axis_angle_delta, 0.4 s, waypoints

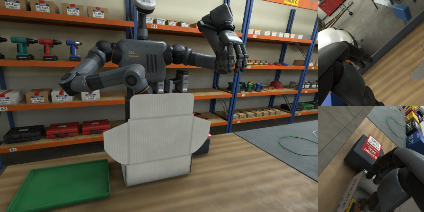R 491 22 154, 8 0 -100, -8 100 -1, 38, tips 17 19 124, 26 74 125, 6 74 125, -15 74 121. L 578 247 401, 1 -3 -100, -100 -1 0, 94, tips 17 9 123, 29 -101 125, 6 -102 125, -18 -102 121. Base. Camera 1167 -127 439, -93 21 -29, 21 98 4

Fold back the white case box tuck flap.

right position: 3.8 -1.5 5.7; rotation: -0.05 -0.10 -0.99 23.8; gripper: 2.9; thumb: 0.0 0.3 0.0; index: 0.0 -0.4 0.0; middle: 0.0 -0.3 0.0; ring: 0.0 -0.3 0.0
left position: 3.3 -4.9 -8.7; rotation: -0.97 -0.06 0.22 21.1; gripper: 5.8; thumb: 0.0 -2.0 0.1; index: -0.2 1.9 0.0; middle: 0.0 2.0 0.0; ring: 0.2 2.0 0.0
base: 0.0 0.0 0.0
